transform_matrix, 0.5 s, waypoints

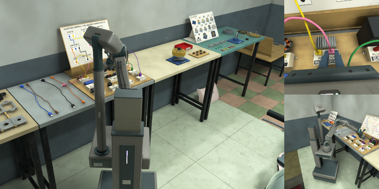R 661 222 901, 47 43 -77, 67 -74 0, 17. Base. Camera -1247 -33 1808, 86 -2 -50, 0 -100 4
matrix: 0.570 0.672 0.473 0.661 0.518 -0.741 0.428 0.222 0.638 0.001 -0.770 0.901; gripper: 0.017
base: 0.000 0.000 0.000

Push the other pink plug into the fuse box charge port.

matrix: 0.567 0.665 0.486 0.655 0.512 -0.747 0.424 0.216 0.645 0.008 -0.764 0.914; gripper: 0.032
